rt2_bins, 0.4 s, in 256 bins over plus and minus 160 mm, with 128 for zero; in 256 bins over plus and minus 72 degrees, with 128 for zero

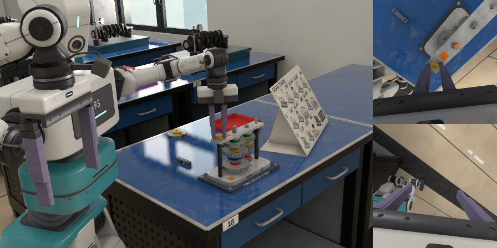R 333 -384 397, 0 0 -100, 0 -100 0, 128. L 371 374 186, 0 0 -100, 92 38 0, 24. Base. Camera 769 -944 731, -34 88 -34, 94 34 -6

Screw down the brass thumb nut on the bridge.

0 128 128 128 128 128 128 0 128 128 128 128 128 50 229 128 128 128
